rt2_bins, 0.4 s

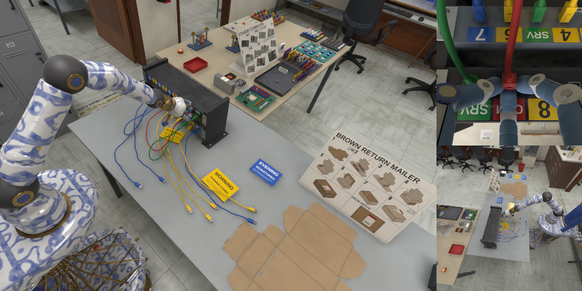R 732 31 187, 71 1 -71, 35 87 36, 8, tips 0 -15 145, 14 8 146, -4 1 145. Base. Camera 166 -582 944, 52 38 -77, 67 -74 8

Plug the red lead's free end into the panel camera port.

0 116 128 128 128 128 128 236 128 127 128 129 129 128 127 129 128 128 128 128
